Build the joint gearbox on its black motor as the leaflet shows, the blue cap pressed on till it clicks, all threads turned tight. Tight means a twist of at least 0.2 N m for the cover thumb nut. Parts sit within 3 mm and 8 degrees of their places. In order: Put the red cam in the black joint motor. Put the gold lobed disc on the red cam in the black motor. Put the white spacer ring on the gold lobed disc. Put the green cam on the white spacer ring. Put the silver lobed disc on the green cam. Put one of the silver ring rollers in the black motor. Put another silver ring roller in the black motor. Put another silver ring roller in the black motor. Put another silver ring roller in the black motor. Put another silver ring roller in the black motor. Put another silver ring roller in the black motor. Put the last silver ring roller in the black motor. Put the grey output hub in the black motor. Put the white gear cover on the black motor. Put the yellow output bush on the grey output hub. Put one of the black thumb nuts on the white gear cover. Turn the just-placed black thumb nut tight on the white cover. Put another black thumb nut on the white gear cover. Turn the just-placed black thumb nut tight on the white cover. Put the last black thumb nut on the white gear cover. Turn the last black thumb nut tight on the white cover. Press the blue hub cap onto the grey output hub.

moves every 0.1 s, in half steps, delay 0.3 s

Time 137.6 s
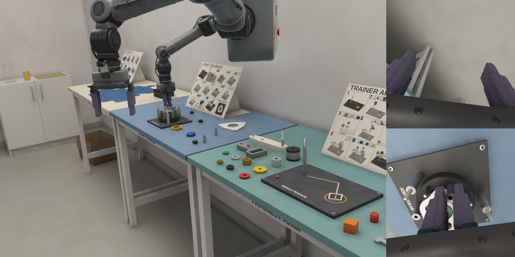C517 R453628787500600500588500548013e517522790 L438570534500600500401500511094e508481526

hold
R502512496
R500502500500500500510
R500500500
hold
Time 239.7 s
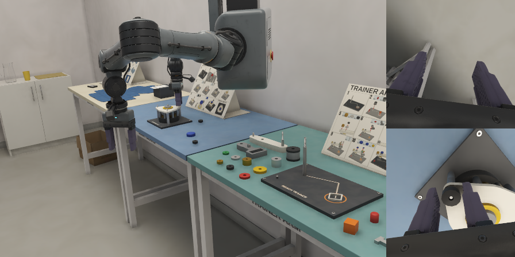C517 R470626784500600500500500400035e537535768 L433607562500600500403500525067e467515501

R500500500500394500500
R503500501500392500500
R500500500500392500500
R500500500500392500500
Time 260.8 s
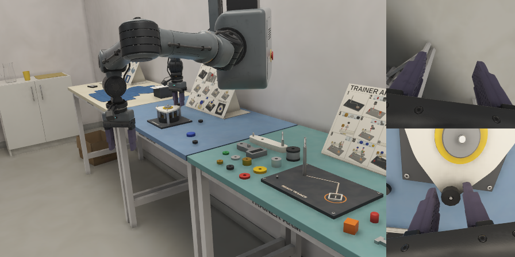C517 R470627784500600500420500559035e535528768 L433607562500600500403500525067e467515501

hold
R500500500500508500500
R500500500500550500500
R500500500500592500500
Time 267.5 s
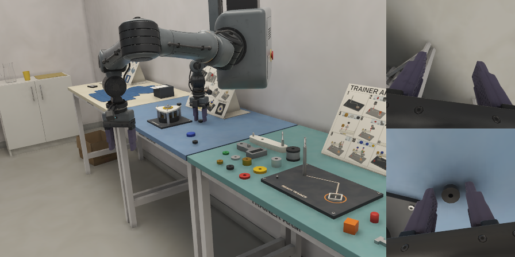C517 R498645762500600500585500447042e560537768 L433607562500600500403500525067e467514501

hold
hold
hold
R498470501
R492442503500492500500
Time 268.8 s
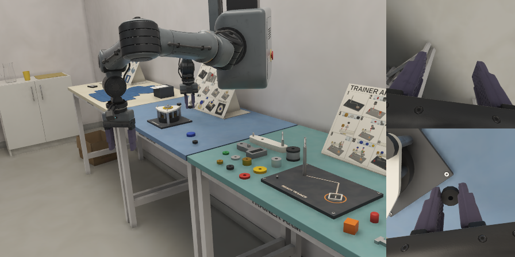C517 R485627767500600500600500509024e554535769 L433607562500600500403500525067e467514501

R434478524500404500500e437482493 Le500498500
R434482521500404500500e433466488
R433482522501406502500e430450483 Le500498500
R435482526501406502500e429454479
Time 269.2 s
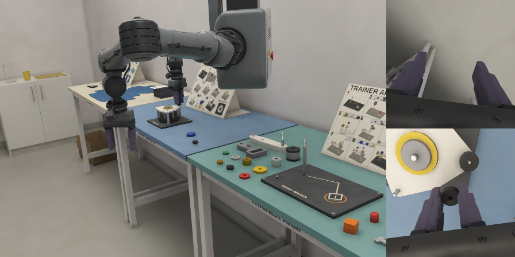C517 R469620773501600500561500579024e540535768 L433607562500600500403500525067e467515501

R435484526500404500500e426470474
R437490524500406500500
R442494521500414500500
R449498518500426500500
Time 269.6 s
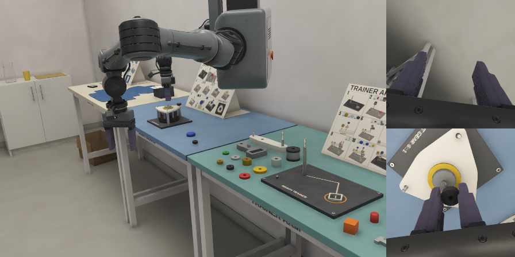C517 R454616778500600500492500600024e524526765 L433607562500600500403500525067e467514501

R460504513501442502500
R472510509501458502500
R487508506500478500500
R494502502500492500500
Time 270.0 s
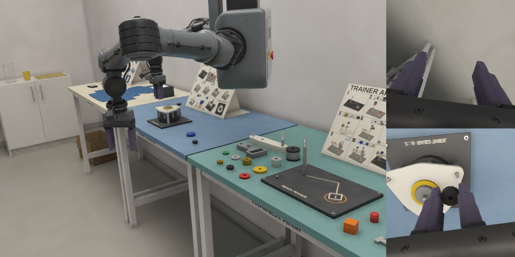C517 R442615782500600500436500577024e509524758 L433607562500600500403500525067e467514501

hold
hold
R501514497
R501526497
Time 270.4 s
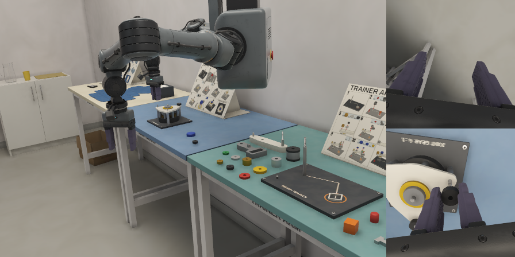C517 R439616784500600500425500566024e504525755 L433607562500600500403500525067e467514501

R499526498
R497520499
R500514500
R504508502
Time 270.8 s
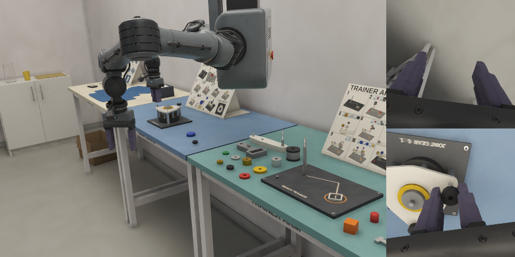C517 R439620783500600500425500566024e503526754 L433607562500600500403500525067e467514501

R504506502
R501504502
R500504500
R500506500
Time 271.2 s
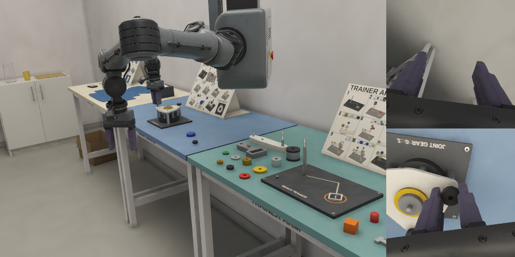C517 R439623783500600500425500566024e503528754 L433607562500600500403500525067e467514501

hold
hold
hold
R500504500
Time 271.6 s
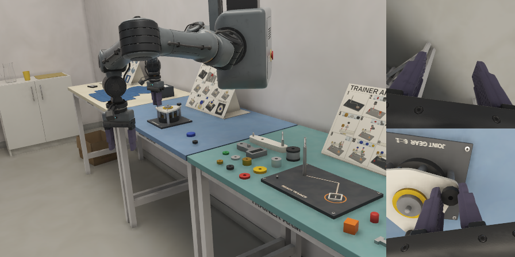C517 R439624783500600500425500566024e503528754 L433607562500600500403500525067e467514501

R500508500
R500510500
R500508500
hold
hold
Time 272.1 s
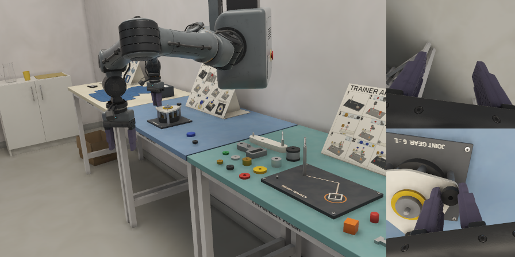C517 R439625783500600500425500566024e503529754 L433607562500600500403500525067e467514501

R500502500500550500500
R500502500500598500500
R500502500500614500500
R500504500500616500500
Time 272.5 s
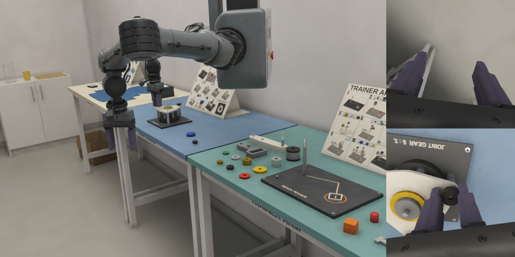C517 R439625783500600500429500570024e502529754 L433607562500600500403500525067e467514501

R500504500500616500500
R500504500500616500500
R500504500500616500500e502510499
R500504500500616500500e500502500
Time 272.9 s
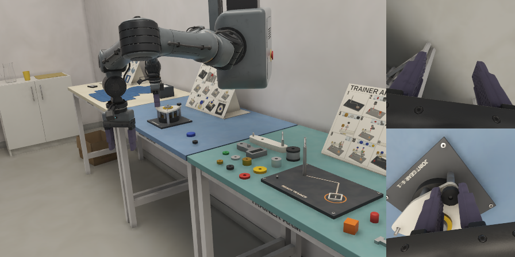C517 R439626783500600500508500600024e503533754 L433607562500600500403500525067e467514501

R500504500500616500500e497498499
R500504500500616500500
R500504500500616500500e500502500
R502504499500616500500
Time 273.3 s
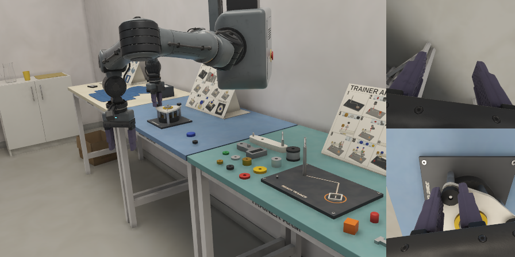C517 R439626783500600500582500557024e503535754 L433607562500600500403500525067e467514501

R502504499500616500500e499502503
R500504500500616500500e497496499
R500504500500616500500
R500504500500616500500e502504499
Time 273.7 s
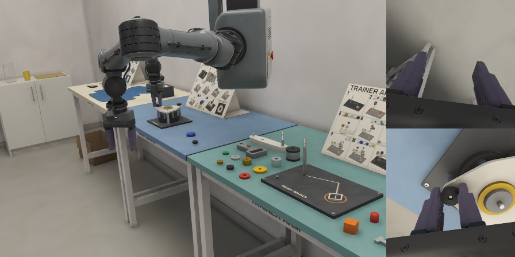C517 R439626783500600500596500473024e503536754 L433607562500600500403500525067e467514501

R500504500500616500500e502498499
R500504500500616500500
R500504500500616500500e497500499
R500504500500616500500e497494499
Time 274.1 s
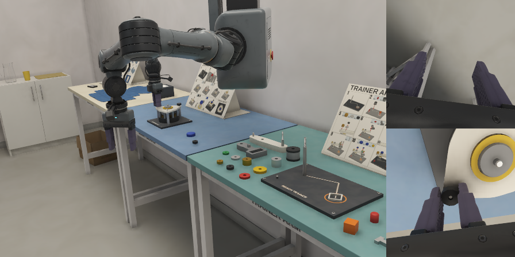C517 R439626783500600500540500408024e503536754 L433607562500600500403500525067e467514501

R500504500500616500500
R500504500500616500500e502504499
R500504500500616500500
R500504500500606500500
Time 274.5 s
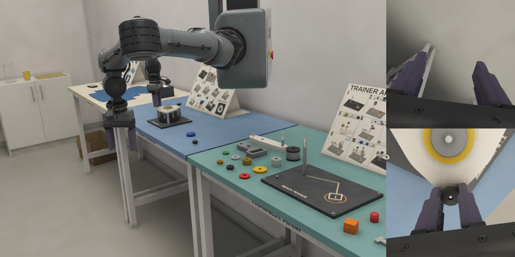C517 R439626783500600500465500406024e503535754 L433607562500600500403500525067e467514501

R500504500500566500500
R500504500500524500500
hold
hold
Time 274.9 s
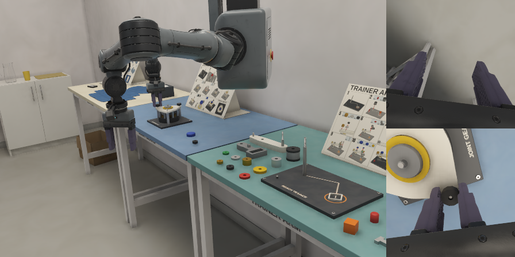C517 R439626783500600500404500471024e503537754 L433607562500600500403500525067e467514501

R500504500500500500511
hold
hold
hold
R500500500500492500500
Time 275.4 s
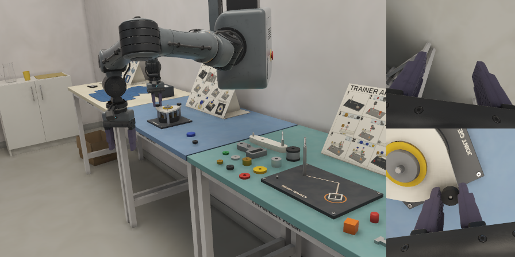C517 R439626783500600500403500476024e503537754 L433607562500600500403500525067e467514501

R500498500500454500500
R500498500500414500500e498482501
R498500501500396500500
R500500500500392500500
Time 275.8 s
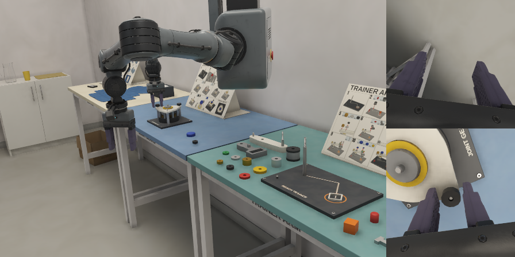C517 R439626783500600500405500468035e503538754 L433607562500600500403500525067e467514501

R502500499500392500500
R500498500500392500500
R500500500500392500500e497478499
R497500499500394500500
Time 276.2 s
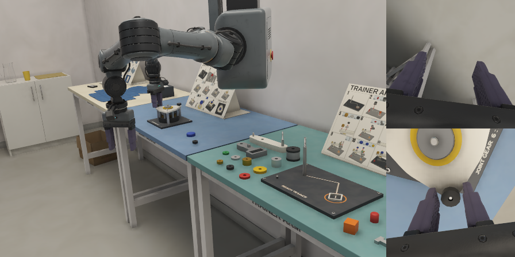C517 R439626783500600500456500410035e503534754 L433607562500600500403500525067e467514501

R500500500500394500500
R500500500500394500500
R500500500500392500500e500500500
R500500500500392500500
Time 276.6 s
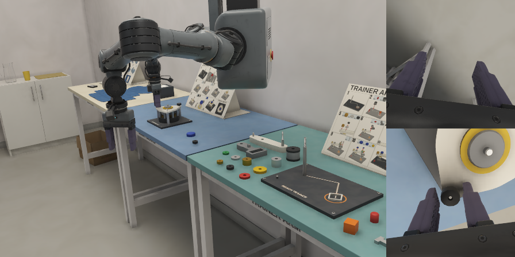C517 R439626783500600500536500407035e502530754 L433607562500600500403500525067e467514501

R501500502500394500500e500500500
R500498500500394500500e500502500
R500500500500392500500
R500500500500392500500e498498501
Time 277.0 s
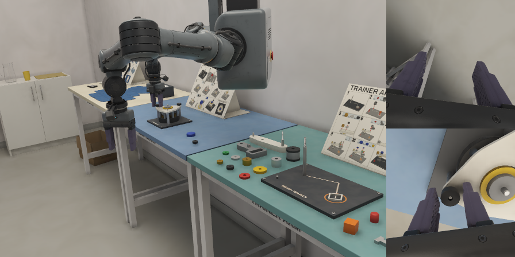C517 R439626783500600500593500464035e502529754 L433607562500600500403500525067e467514501

R500500500500394500500e499504503
R501500502500394500500e501506502
R500500500500392500500
R500500500500392500500e498498501
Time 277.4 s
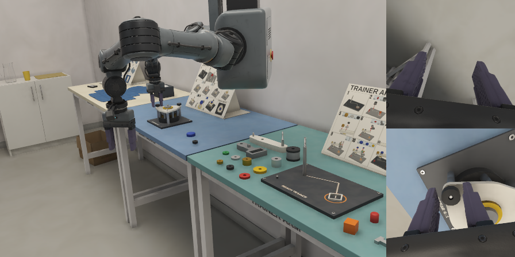C517 R439626783500600500590500544035e502529754 L433607562500600500403500525067e467514501

R500500500500392500500e499502503
R500500500500394500500e501502502
R500500500500392500500e500502500
R500500500500392500500
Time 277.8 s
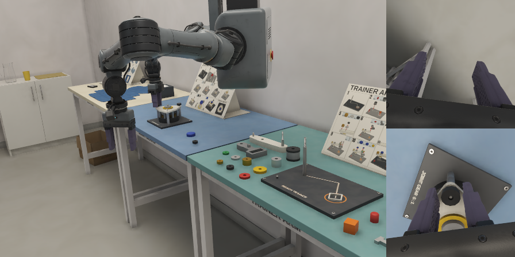C517 R439626783500600500529500596035e502529754 L433607562500600500403500525067e467514501

R500500500500392500500e499494503
R502500499500400500465
R500500500500440500500
R498498501500480500500
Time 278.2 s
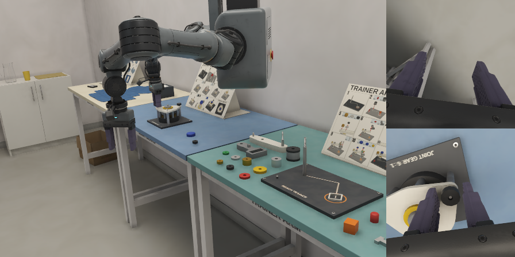C517 R439626783500600500449500586035e502529754 L433607562500600500403500525067e467514501

R500500500
hold
hold
R500500500500508500500
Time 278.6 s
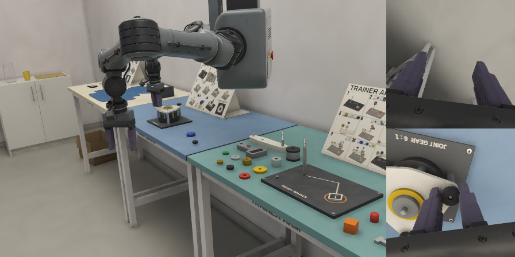C517 R439626783500600500421500561027e502528754 L433607562500600500403500525067e467514501

R500500500500546500500
R500500500500588500500
R500502500500604500500
R500502500500606500500
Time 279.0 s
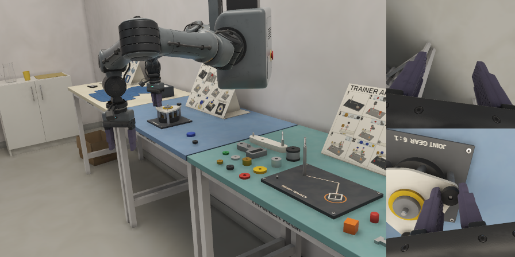C517 R439626783500600500422500563025e502528754 L433607562500600500403500525067e467514501

R500502500500608500500
R502502499500608500500
R502502499500606500500
R502502499500606500500
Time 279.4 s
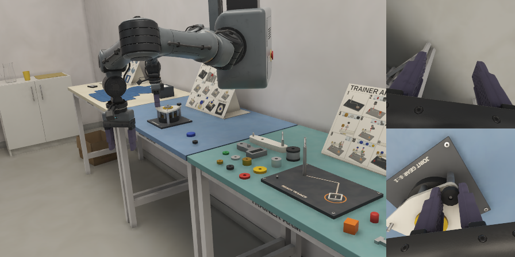C517 R439626783500600500495500600025e502531754 L433607562500600500403500525067e467514501

R502502499500608500500e498506501
R502502499500608500500
R502502499500606500500e501500502
R502502499500608500500
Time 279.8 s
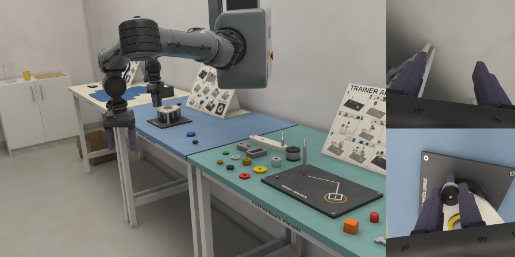C517 R439626783500600500570500571025e503535754 L433607562500600500403500525067e467514501

R502502499500608500500e503500501
R500502500500606500500
R500502500500606500500e497500499
R500502500500606500500
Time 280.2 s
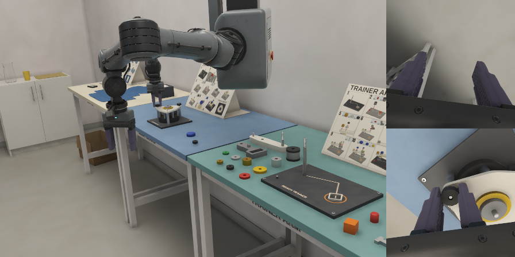C517 R439626783500600500600500496025e503536754 L433607562500600500403500525067e467514501

R500502500500608500500e498498501
R500502500500608500500
R500502500500608500500e498498501
R500502500500608500500
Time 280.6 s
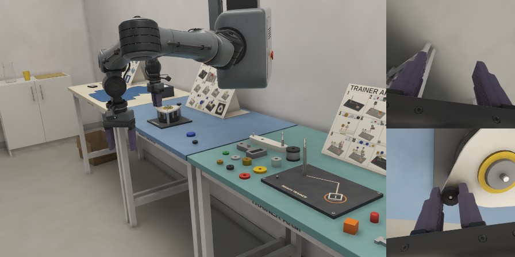C517 R439626783500600500573500432025e503536754 L433607562500600500403500525067e467514501

R500502500500606500500e498498501
R500502500500606500500
R500502500500608500500e503498501
R500502500500608500500
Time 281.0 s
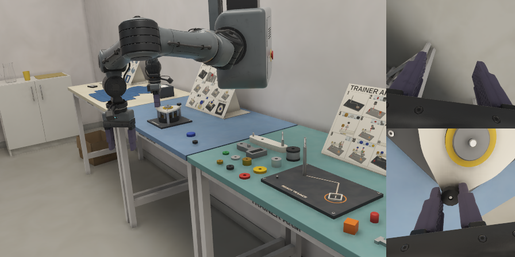C517 R439626783500600500488500401025e503536754 L433607562500600500403500525067e467514501

R500502500500608500500e498500501
R500502500500600500500
R500502500500562500500
hold
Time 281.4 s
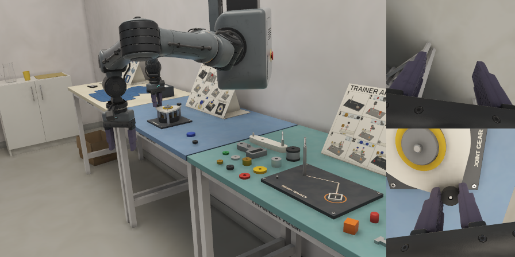C517 R439626783500600500419500441025e503536755 L433607562500600500403500525067e467514501

hold
hold
R500502500500500500510
hold
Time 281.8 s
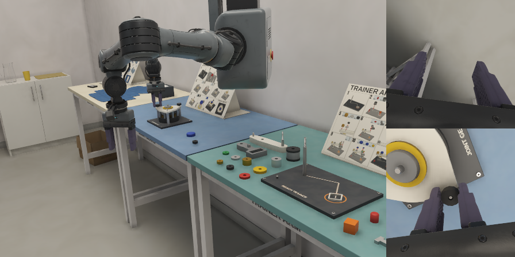C517 R439626783500600500403500475025e503536755 L433607562500600500403500525067e467514501

hold
hold
hold
hold
R500500500500474500500
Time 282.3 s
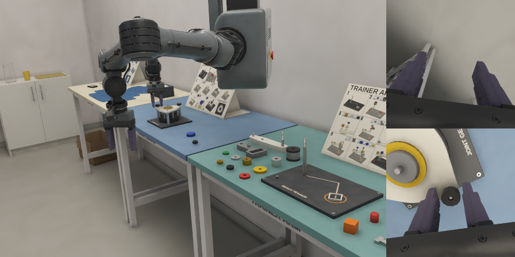C517 R439626783500600500403500476035e503536754 L433607562500600500403500525067e467514501

R500500500500430500500
R500498500500402500500
R500498500500394500500e497478499
R500500500500394500500
R500500500500394500500
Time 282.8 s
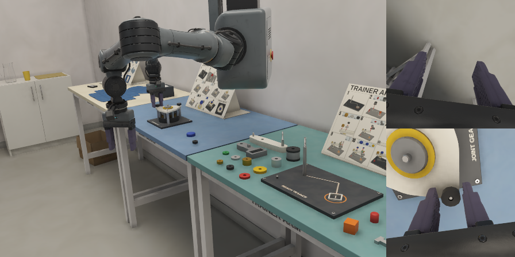C517 R439626783500600500417500444035e503536754 L433607562500600500403500525067e467514501

R500500500500392500500
R500500500500392500500
R500500500500392500500
R500500500500394500500
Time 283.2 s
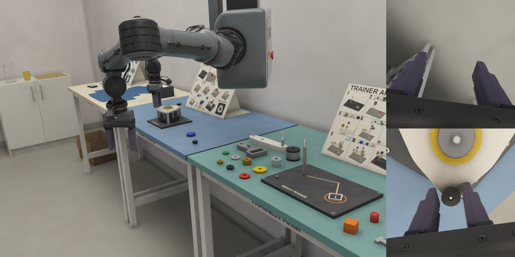C517 R439626783500600500485500401035e503532754 L433607562500600500403500525067e467514501

R500500500500394500500e499498498
R500500500500392500500
R502500499500392500500e501502502
R500498500500394500500
